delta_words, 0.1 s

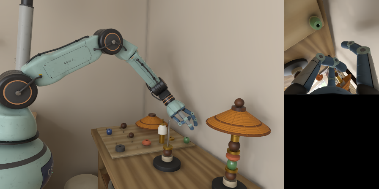R 239 340 988, 61 72 -34, 64 -70 -33, 53, tips 0 28 102, 32 19 147, -33 19 147. Base. Camera 1265, 1 19 98, 100 -3 0

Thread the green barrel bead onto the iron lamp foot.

R left 3 down 28 away 38 cw 5 open 1i500500500m500500500 B500500500
